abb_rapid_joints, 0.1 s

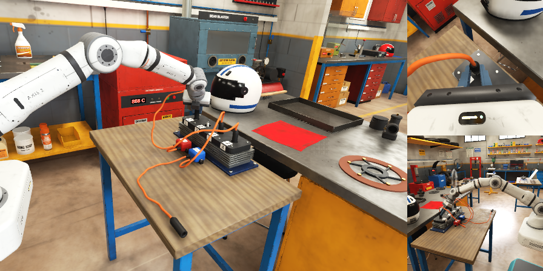R joints -18 56 56 40 44 -67, 806 345 138, 31 57 -76, 88 -48 0, 21. Torso joints 453. Base. Camera 338 -698 530, 40 82 -41, 91 -41 8
MoveAbsJ [-17.9,56.4,55.7,40.0,43.8,-66.9], vmax, fine, tool0;
g_MoveTo 20.6;
Set_torso [452.8];
Set_base [0.0,0.0,0.0];

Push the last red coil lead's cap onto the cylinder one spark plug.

MoveAbsJ [-17.9,58.0,56.0,41.3,42.7,-68.5], vmax, fine, tool0;
g_MoveTo 0.0;
Set_base [0.2,0.0,0.0];
